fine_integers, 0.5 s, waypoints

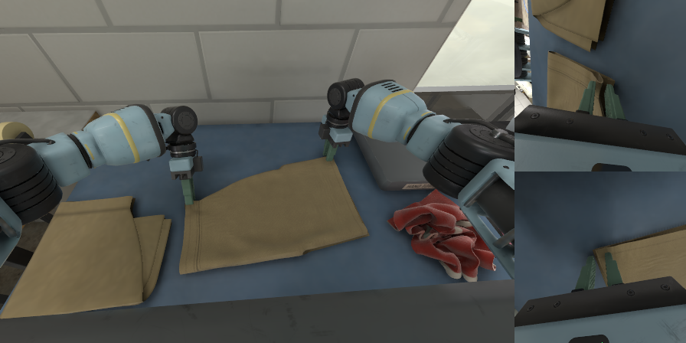R 632 -272 821, -12 -1 -99, -99 -7 12, 18. L 486 160 834, -58 -1 -81, 81 7 -58, 18. Base. Head -4 52. Camera 177 -5 1331, 62 -4 -79, -7 -100 0
63166,-27236,82098,22258,-20807,-1261,1831,48595,15989,83435,-17897,-19313,5804,1806,0,0,0,-673,9051

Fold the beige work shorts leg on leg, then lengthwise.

65627,-27190,82259,22846,-21381,14,1830,50568,16146,83615,-20183,-21751,2348,1805,-1,7,0,-685,9023
